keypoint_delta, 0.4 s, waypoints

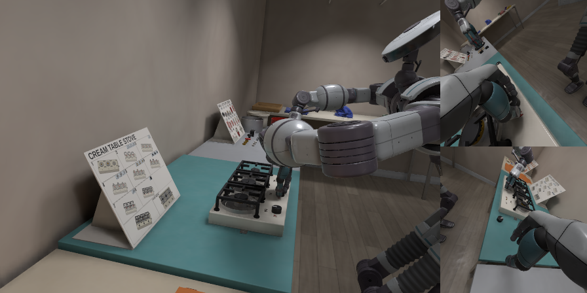R 406 389 1750, 0 100 1, -56 1 -83, 41, tips 21 27 153, 30 89 155, 6 89 154. L 274 465 1245, 1 100 0, -42 0 -91, 28, tips 21 -34 153, 30 -83 155, 5 -82 154. Base. Camera 532, 2 24 97, 100 -8 0

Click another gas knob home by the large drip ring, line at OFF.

R499499499t500500500i500501499m500500500 L501488500492500486504500514t500507500i500492500m501491500 B500500500
